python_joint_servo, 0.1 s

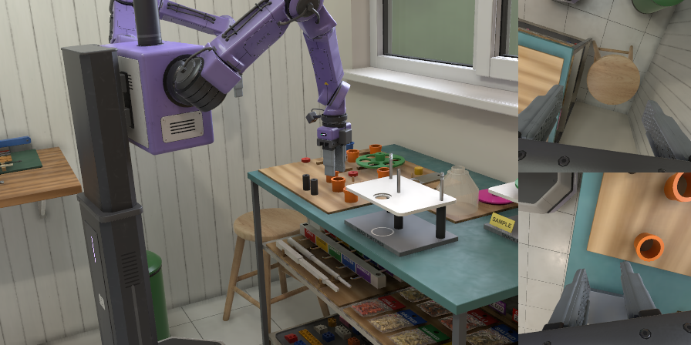R joints 138 23 15 114 -37 -42 121, 450 -228 123, -1 1 -100, 95 31 0, 38. L joints 162 50 11 111 -33 -81 48, 454 354 266, 0 0 -100, 0 100 0, 94. Torso joints 724. Base. Camera -528 -1541 634, 47 83 -30, 86 -51 -7
right.servo_j([2.401, 0.395, 0.267, 1.996, -0.652, -0.736, 2.119])
right.gripper.move(0.038)
left.servo_j([2.833, 0.871, 0.192, 1.937, -0.581, -1.413, 0.835])
left.gripper.move(0.094)
torso.move(0.724)
base.move(0.000, 0.000, 0.000)

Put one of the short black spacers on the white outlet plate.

right.servo_j([2.278, 0.249, 0.413, 1.896, -0.655, -0.740, 2.131])
left.servo_j([2.834, 0.871, 0.192, 1.936, -0.578, -1.415, 0.835])
